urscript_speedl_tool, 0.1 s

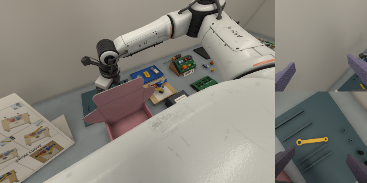R -153 414 288, -23 97 8, 31 0 95, 126. L -425 -4 68, 11 28 95, 98 13 -15, 128. Base. Head -30 54. Camera 510, 0 81 58, 100 0 0

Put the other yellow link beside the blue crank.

speedl(in_tool([0.069, -0.077, 0.098, 0.19, 0.04, -0.69]), a=5) # right
rq_move(4) # right
speedl(in_tool([0.000, 0.000, 0.000, 0.00, 0.00, 0.00]), a=5) # left
rq_move(0) # left
set_base([0.000, 0.000, 0.00])
set_head([0.00, 0.00])
